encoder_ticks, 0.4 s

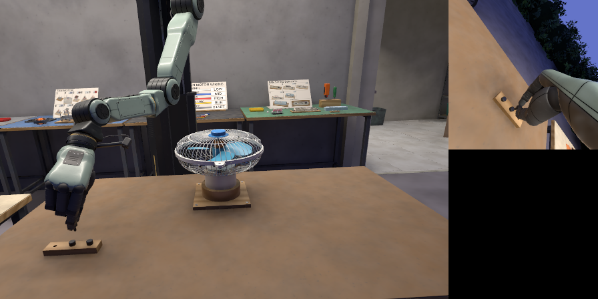R joints 63 31 62 11 -51 -40, 435 -626 75, -10 -25 -96, 85 -53 5, 0, tips 20 43 149, 22 70 150, 8 53 77, -14 51 69. Torso joints 785. Base. Camera 1068 -725 390, -71 64 -29, 68 73 -4
2765,2397,2749,2171,1467,1598,0,20,43,149,22,70,150,8,53,77,-14,51,69,785,0,0,2048

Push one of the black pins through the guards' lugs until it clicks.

2730,2340,2922,2274,1303,1448,0,21,58,143,25,53,144,8,53,76,-14,52,67,785,0,0,2048
